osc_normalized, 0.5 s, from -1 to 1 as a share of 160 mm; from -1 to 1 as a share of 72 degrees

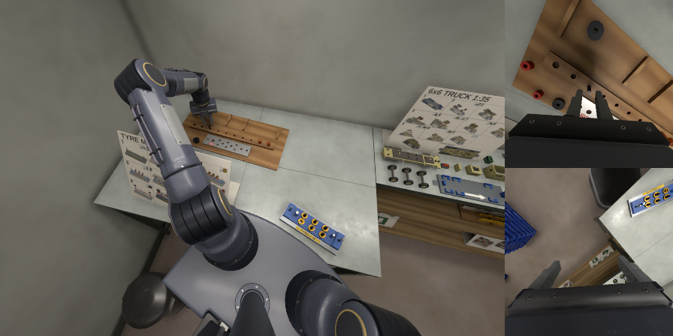R 331 -429 1158, 1 0 -100, 29 96 0, 110. L 437 582 851, -1 -1 -100, 73 -69 0, 24. Base. Head 35 61. Camera 26 38 1577, 39 27 -88, 57 -82 0

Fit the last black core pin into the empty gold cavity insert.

[0.000, 0.000, 0.000, 0.000, 0.000, 0.000, -1.00, -0.001, 0.003, -0.144, 0.000, 0.000, 0.000, 0.57, 0.000, 0.000, 0.000, 0.000, 0.000]
